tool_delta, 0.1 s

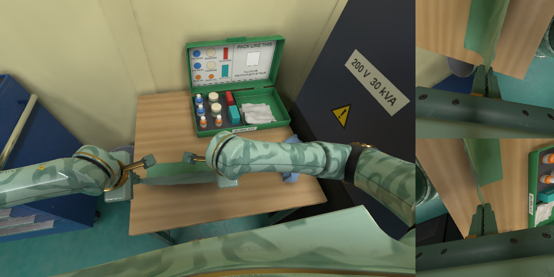R 41 509 232, 0 96 30, -12 -29 95, 2. L -207 513 203, 1 95 30, 13 29 -95, 2. Base. Head -11 56. Camera 687, 0 83 56, 100 0 0

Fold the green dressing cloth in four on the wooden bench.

R500516490498501500503 L500484489502499500503 E500500
